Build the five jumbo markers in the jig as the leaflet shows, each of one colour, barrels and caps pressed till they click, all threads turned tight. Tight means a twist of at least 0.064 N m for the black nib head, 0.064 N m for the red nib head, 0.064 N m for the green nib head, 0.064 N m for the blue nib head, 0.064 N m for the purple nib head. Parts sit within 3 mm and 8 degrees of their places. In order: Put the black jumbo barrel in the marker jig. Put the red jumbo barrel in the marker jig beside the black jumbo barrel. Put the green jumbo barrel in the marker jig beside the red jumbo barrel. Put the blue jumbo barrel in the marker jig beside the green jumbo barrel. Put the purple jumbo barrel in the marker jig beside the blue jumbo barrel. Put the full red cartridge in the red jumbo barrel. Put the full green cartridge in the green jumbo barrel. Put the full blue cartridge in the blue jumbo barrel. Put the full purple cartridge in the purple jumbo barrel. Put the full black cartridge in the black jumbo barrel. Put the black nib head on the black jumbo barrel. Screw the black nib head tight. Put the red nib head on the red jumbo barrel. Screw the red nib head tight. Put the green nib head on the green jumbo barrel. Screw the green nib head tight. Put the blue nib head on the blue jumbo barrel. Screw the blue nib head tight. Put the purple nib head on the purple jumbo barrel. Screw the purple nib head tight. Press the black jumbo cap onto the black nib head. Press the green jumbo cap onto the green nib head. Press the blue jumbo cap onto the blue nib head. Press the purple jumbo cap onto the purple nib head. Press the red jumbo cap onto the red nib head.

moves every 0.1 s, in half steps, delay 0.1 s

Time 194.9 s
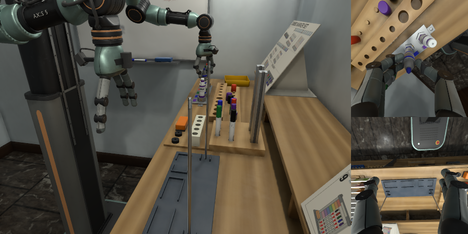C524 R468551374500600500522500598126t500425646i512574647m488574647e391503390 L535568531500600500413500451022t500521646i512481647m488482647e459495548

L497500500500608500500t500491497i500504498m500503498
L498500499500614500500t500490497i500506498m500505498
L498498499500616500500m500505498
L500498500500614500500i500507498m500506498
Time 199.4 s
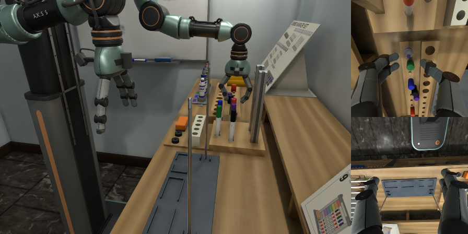C524 R468551374500600500522500598126t500425646i512574647m488574647e391502390 L558576464499600500404499527044t500531646i512470646m488470646e483503485

hold
L499498502500500500500
hold
hold
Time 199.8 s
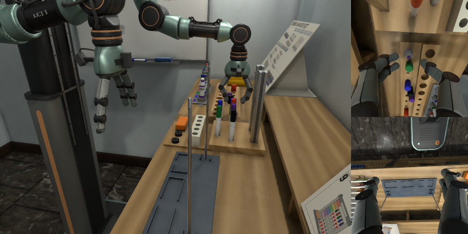C524 R468551374500600500522500598126t500425646i512574647m488574647e391502390 L558576463500600500403500523044t500531646i512470646m488470646e483503485

hold
hold
L497498503
hold
hold
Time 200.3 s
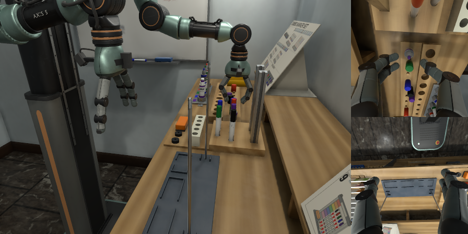C524 R468551374500600500522500598126t500425646i512574647m488574647e391502390 L558576463500600500403500523044t500531646i512470646m488470646e483503485

hold
L499530502t500495500i500504500m500505500
L499560502
L499562502t500495500i500504500
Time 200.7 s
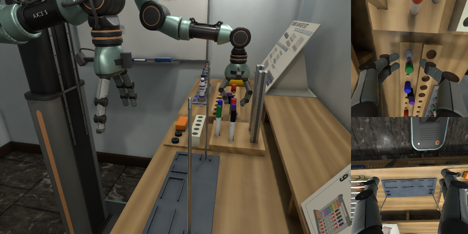C524 R468551374500600500522500598126t500425646i512574647m488574647e391502390 L558581464499600500403499523040t500529646i512471646m488472646e483503485

L499548502t500495500i500504500m500504500
L499528502t500495500i500504500m500504500
L497510500t500495500i500504500m500504500
L498500499t500495500i500504500m500504500
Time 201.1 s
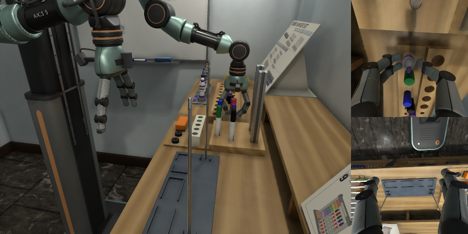C524 R468551374500600500522500598126t500425646i512574647m488574647e391502390 L558590464499600500403499523029t500523646i512476646m488477646e488501485

Lt500495500i500504500m500504500
Lt500495500i500504500m500504500
Lt500499500i500504500m500504500
Lt500498499i500500501m500501500
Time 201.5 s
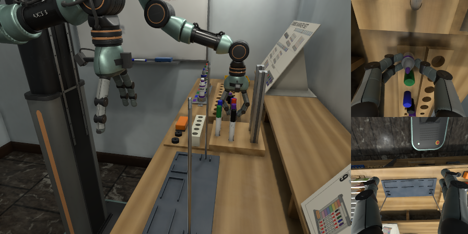C524 R468551374500600500522500598126t500425646i512574647m488574647e391502390 L558590464500600500403500523022t500519646i512480646m488480647e488501485

Lt500495498i500502499m500502499
Lt500491496i500504498m500504498
Lt500490497i500506498m500506498
L499494502m500507498
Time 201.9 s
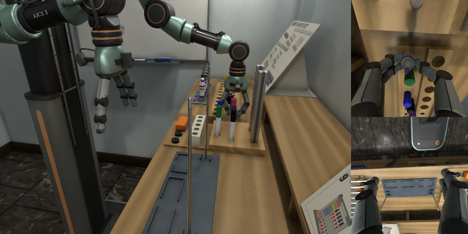C524 R468551374500600500522500598126t500425646i512574647m488574647e391502390 L558590464500600500403500523020t500517645i512480646m488481646e488501485

L499472502
L496448505501492498500t500493497
L489432519500456500500
L481428539500418500500
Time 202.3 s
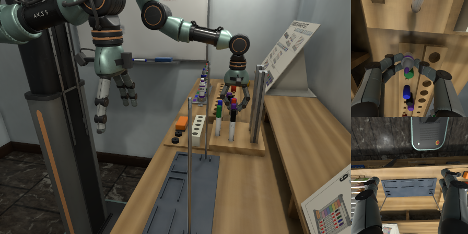C524 R468551374500600500522500598126t500425646i512574647m488574647e391502390 L558582464500600500401500516019t500517645i512480646m488481646e485503485

L470440561500400500500
L461456580500394500500
L456466589500394503500
L458470590500396503500
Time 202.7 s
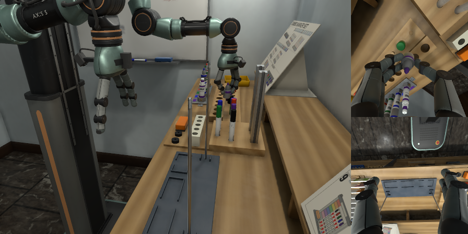C524 R468551374500600500522500598126t500425646i512574647m488574647e391502390 L551571478501600500416501446019t500517645i512480646m488481646e474508494

L457468592502392501500
L456468589500394500500
L456468586500396500500
L459472583499400502500
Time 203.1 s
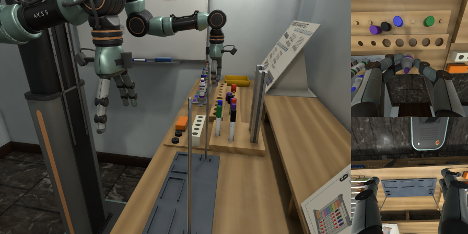C524 R468551374500600500522500598126t500425646i512574647m488574647e391503390 L542564497501600500479500402019t500517645i512480646m488481646e465509513

L461474577499398502500
L467480567502400501500
L473490553502398501500
L479502540500396500500
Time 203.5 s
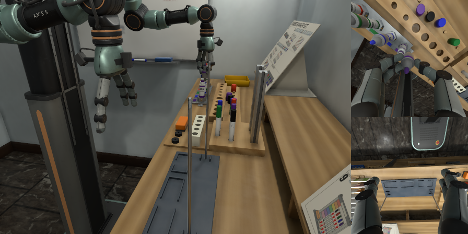C524 R468551374500600500522500598126t500425646i512574647m488574647e391503390 L534559513500600500551500414019t500517645i512480646m488481646e459503534

L488504521500428500500
L494502508
hold
L498498499500500500500
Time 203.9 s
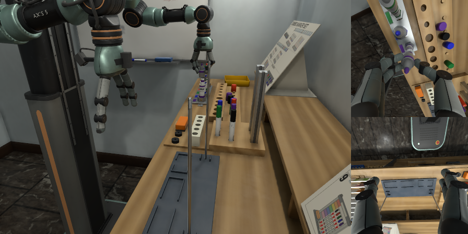C524 R468551374500600500522500598126t500425646i512574647m488574647e391503390 L532560517500600500581500442019t500517645i512480646m488481646e457499541

hold
L498498499
L500506497
L501516496
L503520497
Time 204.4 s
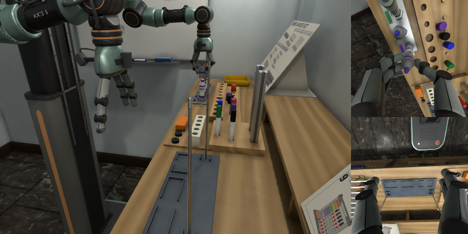C524 R468551374500600500522500598126t500425646i512574647m488574647e391503390 L533561517500600500581500442019t500517645i512480646m488481646e457500541

L501520498500502500500
L498516499500538500500
L498512499500582500500
L498508499500606500500t500493498i500507498
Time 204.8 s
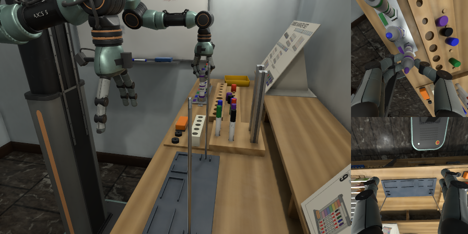C524 R468551374500600500522500598126t500425646i512574647m488574647e391503390 L533566516500600500568500427019t500517645i512480646m488481646e457501538

L497506497498612499500
L496504499498616499500
L497502500501612498500
L497500500501614498500
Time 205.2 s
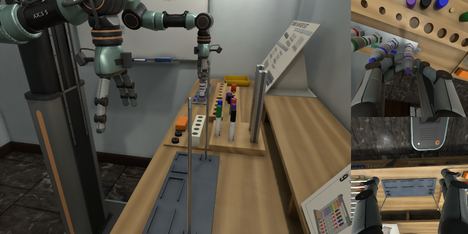C524 R468551374500600500522500598126t500425646i512574647m488574647e391503390 L533567516500600500492500400019t500518645i512481646m488481646e456502537

L498500499500614500500
L499500502500614500500
L499500502498612499500
L497500500500612500500
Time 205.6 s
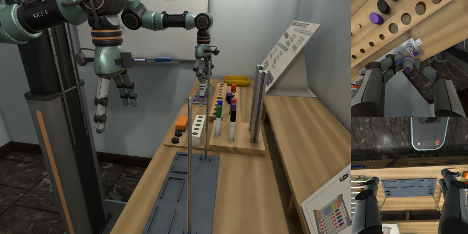C524 R468551374500600500522500598126t500425646i512574647m488574647e391503390 L532567517500600500420500440019t500518645i512481646m488482646e456502537

L497500500500612500500
L497500500500614500500
L499500502500614500500
L499500502500614500500
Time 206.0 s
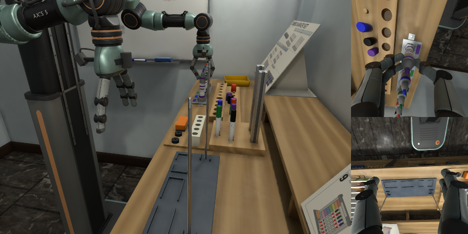C524 R468551374500600500522500598126t500425646i512574647m488574647e391503390 L532567517501600500402501520019t500518645i512481646m488482646e456501538

L499500502500612500500
L497500500500614500500
L498500499500612500500
L500500500500614500500
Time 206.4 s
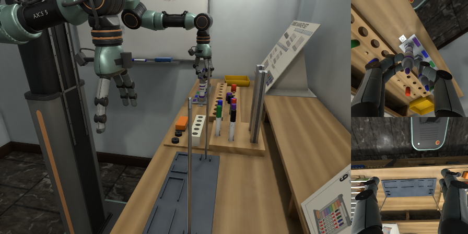C524 R468551374500600500522500598126t500425646i512574647m488574647e391503390 L532567517500600500450500586019t500518645i512481646m488482646e456501538

L500500500500616500500
L498500499500616500500
L498500499500614500500
L498500499500612500500
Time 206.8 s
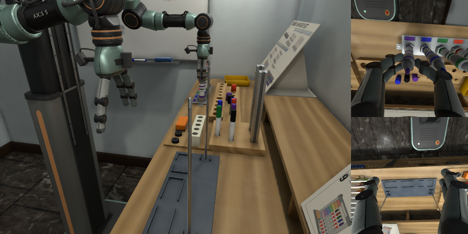C524 R468551374500600500522500598126t500425646i512574647m488574647e391503390 L532568517500600500532500595019t500518645i512481646m488482646e456501538

L498500499500612500500
L498500499498612499500
L500500497498614499500
L498500499501616498500
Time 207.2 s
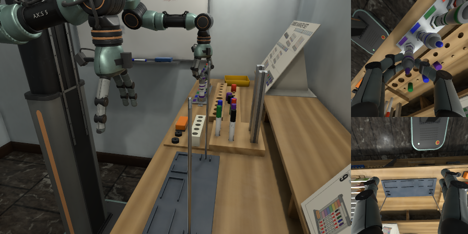C524 R468551374500600500522500598126t500425646i512574647m488574647e391503390 L533568517500600499592500539019t500518645i512481646m488482646e456501538

L498500499501588498500
L498500499500542500500
hold
hold
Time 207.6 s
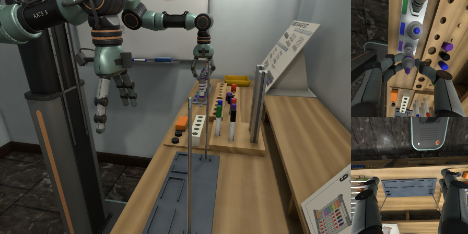C524 R468551374500600500522500598126t500425646i512574647m488574647e391503390 L533568517500600500599500489019t500518645i512481646m488482646e456502537

L500498500500498500500t500494498i500504499m500504499
L500498500500490500500t500498500i500501500m500501500
L499498502500462500500t500501500i500499500m500499500
L499498502500432500500t500502500i500498500m500498500
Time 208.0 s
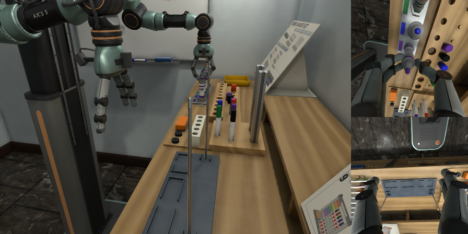C524 R468551374500600500522500598126t500425646i512574647m488574647e391503390 L533568517500600500600500495021t500518646i512480646m488481647e456502537

L497498500500406500500t500503500i500497500m500497500
L497498500500392500500t500503500i500497500m500497500
L497498500500388500500m500498500
L497498500500386500500t500503500i500500499
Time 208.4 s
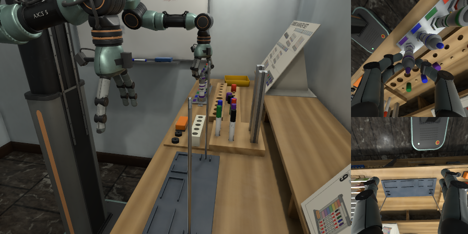C524 R468551374500600500522500598126t500425646i512574647m488574647e391503390 L532568517500600499579500562027t500522646i512477646m488478647e456501538

L497498500502386501500i500501500
L497498500502384501500i500500501
L498498499500386500500i500500501
L498498499500388500500
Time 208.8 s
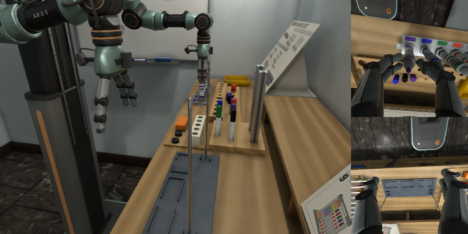C524 R468551374500600500522500598126t500425646i512574647m488574647e391503390 L532568517500600500505500600030t500524646i512477647m488477647e456501538

L497498500500388500500
L497498500502386501500
L496498499502386501500
L497500497500384500500
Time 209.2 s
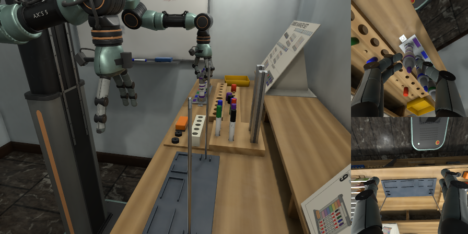C524 R468551374500600500522500598126t500425646i512574647m488574647e391503390 L532567517500600500429500571030t500524646i512477647m488477647e456501538

L497500497500384500500
L498498499500384500500
L500498497500386500500
L500498497500386500500
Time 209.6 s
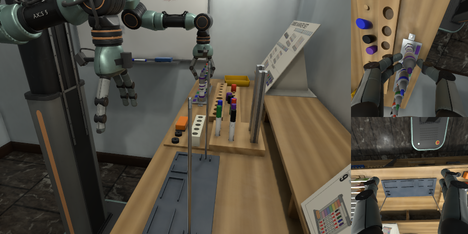C524 R468551374500600500522500598126t500425646i512574647m488574647e391503390 L532568517500600500400500493030t500524646i512477647m488477647e456501538

L498498499502384501500
L498498499502388501500
L498498499500386500500
L500498497501384498500
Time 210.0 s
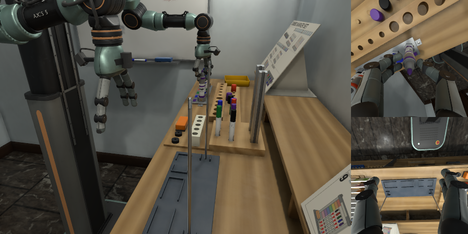C524 R468551374500600500522500598126t500425646i512574647m488574647e391503390 L532568517500600500439500420030t500524646i512477647m488477647e456502537

L500498500500386500500
L500498500500388500500
L500498500500388500500
L498498499500386500500
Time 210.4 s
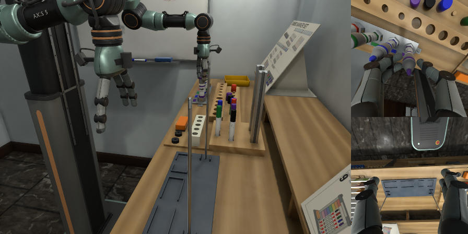C524 R468551374500600500522500598126t500425646i512574647m488574647e391503390 L532568517500600500519500402030t500524646i512477647m488477647e456502537

L498498499500388500500
L500498500502424501500
L500498500502468501500
hold
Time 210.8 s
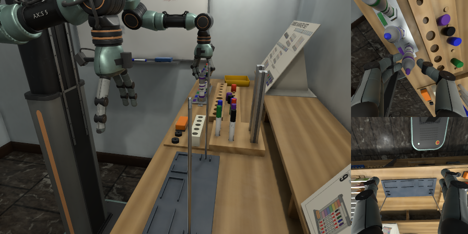C524 R468551374500600500522500598126t500425646i512574647m488574647e391503390 L533568517500600500575500434030t500524646i512477647m488477647e456502537

hold
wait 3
L497498497
hold
hold
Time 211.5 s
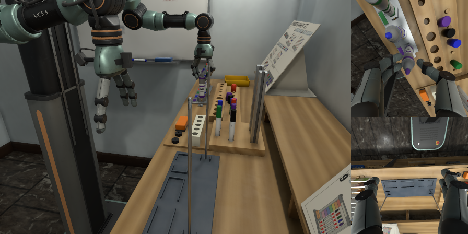C524 R468551374500600500522500598126t500425646i512574647m488574647e391503390 L533567517500600500576500435030t500524646i512477647m488477647e456502537

L498500499500502500500t500496500i500503500m500503500
L498500499500510500500t500494500i500506500m500505500
L498498499498538499500t500494500m500505500
L498498499498568499500t500494500i500506500m500505500
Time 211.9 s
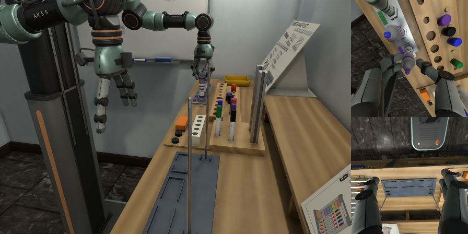C524 R468551374500600500522500598126t500425646i512574647m488574647e391503390 L532568516500600500574500432025t500521646i512479647m488479647e456502537

L498498499500592500500t500498499i500502499m500501500
L498498499500606500500t500495498i500504498m500503499
L498500499498612499500t500492496i500507497m500505498
L497500500498614499500t500490496i500508497m500507497
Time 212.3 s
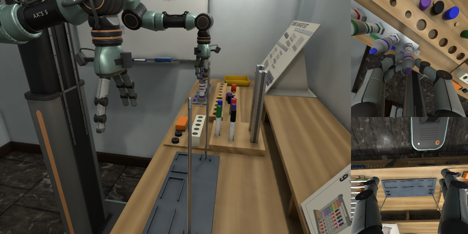C524 R468551374500600500522500598126t500425646i512574647m488574647e391503390 L532568516499600500519500402021t500519646i512481647m488481647e456502537

L497498500501616498500
L497498500501612498500
L497498500500616500500m500506498
L497498500500614500500
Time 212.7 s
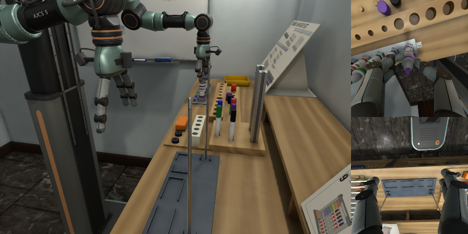C524 R468551374500600500522500598126t500425646i512574647m488574647e391503390 L532568516500600500439500421019t500518645i512482646m488482646e456502537

L498498499498614499500
L500498500498616499500
L499498502500612500500
L500498500500614500500
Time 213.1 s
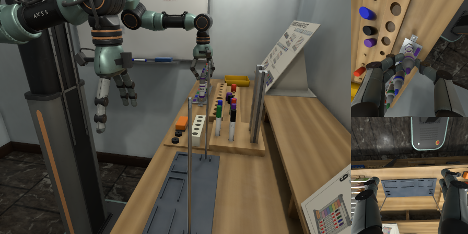C524 R468551374500600500522500598126t500425646i512574647m488574647e391503390 L532568517500600500400500494019t500518645i512482646m488482646e455502537

L500498500500614500500
L498498499500614500500
L498500499500612500500
L498500499500612500500
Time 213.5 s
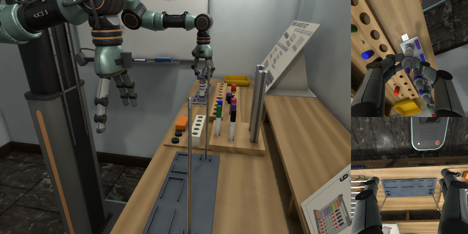C524 R468551374500600500522500598126t500425646i512574647m488574647e391503390 L532568517500600500430500571019t500518645i512482647m488482646e456502537

L498498499498612499500
L498498499498614499500
L498500499500616500500
L498500499500614500500
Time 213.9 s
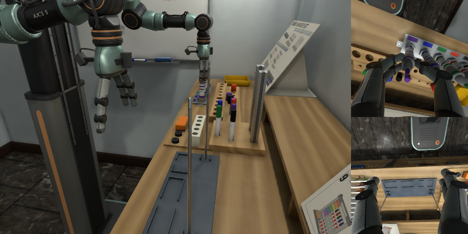C524 R468551374500600500522500598126t500425646i512574647m488574647e391503390 L532568517500600500507500600019t500518645i512482646m488482646e456502538

L498498499500614500500
L498500499500614500500
L500500497498614499500
L498500499498612499500
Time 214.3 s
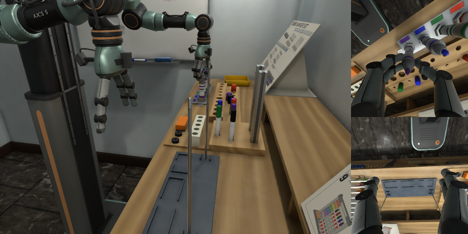C524 R468551374500600500522500598126t500425646i512574647m488574647e391503390 L533568517500600500580500561019t500518645i512482646m488482646e456502537

L498500499500612500500
L498500499501578498500
L498500499500532500500
L500498500500506500500
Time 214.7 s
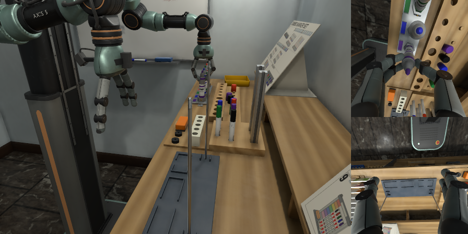C524 R468551374500600500522500598126t500425646i512574647m488574647e391503390 L533568516500600500600500492019t500518645i512482646m488482646e456502537

hold
Lt500493498i500506499
L498498499500498500500t500497499i500503499m500502499
L498496499500494500500t500501500i500499500m500499500
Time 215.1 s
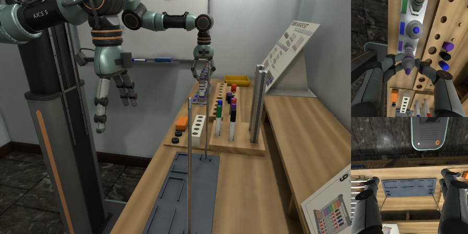C524 R468551374500600500522500598126t500425646i512574647m488574647e391503390 L533568517500600500599500489019t500518645i512482647m488482646e456502537

L498496499500468500500t500502500i500498500m500498500
L497496500500436500500t500503500i500497500m500497500
L497498500500412500500t500503500i500497500m500497500
L499498502501396498500
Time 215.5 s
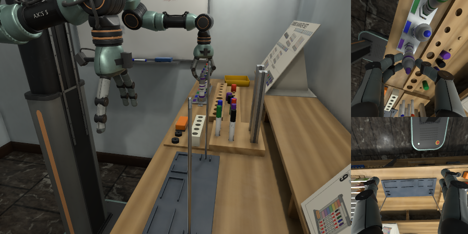C524 R468551374500600500522500598126t500425646i512574647m488574647e391503390 L533568517500600500598500521025t500521646i512479647m488479646e456502537

L497498500500386500500t500502500m500499500
L497498500500384500500t500502500
L497498500500384500500
L497498500500384500500
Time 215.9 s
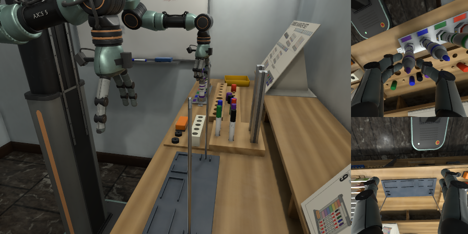C524 R468551374500600500522500598126t500425646i512574647m488574647e391503390 L532568517500600500551500586029t500523646i512477647m488478646e456502537

L497498500500384500500
L497500500502388501500
L496500499502386501500
L497498497500384500500
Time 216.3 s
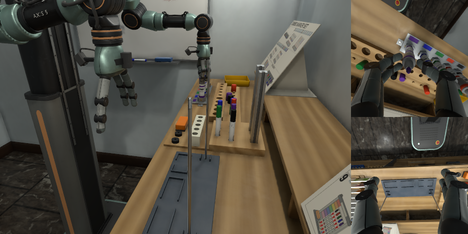C524 R468551374500600500522500598126t500425646i512574647m488574647e391503390 L532568517500600500468500595029t500524646i512477647m488478646e456502537

L498498499500386500500
L498498499500386500500
L497498497500388500500
L497498497500386500500
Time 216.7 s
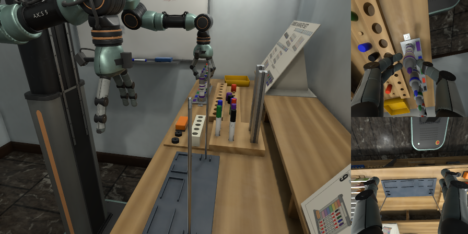C524 R468551374500600500522500598126t500425646i512574647m488574647e391503390 L532568517500600500408500539029t500524646i512477647m488478646e456502537

L498498499500384500500
L498498499500384500500
L498498499500384500500
L498498499500388500500
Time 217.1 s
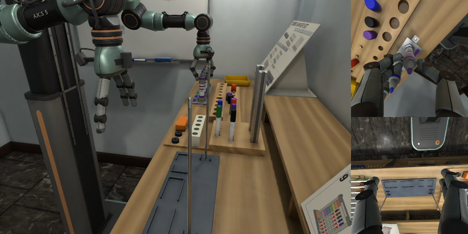C524 R468551374500600500522500598126t500425646i512574647m488574647e391503390 L532568516500600500410500456029t500524646i512477647m488478646e456502537

L500498497500386500500
L500498497500384500500
L498498499502386501500
L500498500502388501500
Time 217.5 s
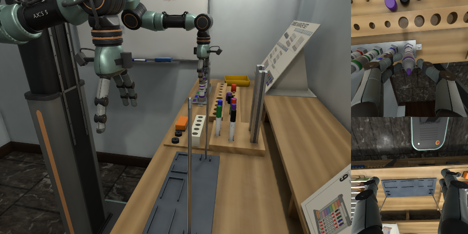C524 R468551374500600500522500598126t500425646i512574647m488574647e391503390 L532568516500600500474500404029t500524646i512477647m488478646e456502537

L500498500500386500500
L500498500500384500500
L500498500500384500500
L500498500500414500500
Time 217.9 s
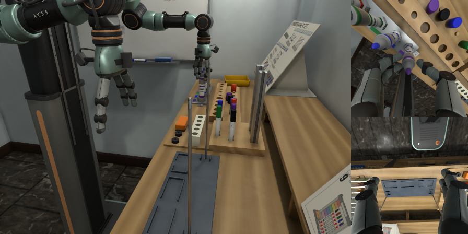C524 R468551374500600500522500598126t500425646i512574647m488574647e391503390 L532568516500600499555500416029t500524646i512477647m488478646e456502537

L498498499500462500500
hold
hold
Lt500499500i500501500
Lt500495500i500506500m500505500
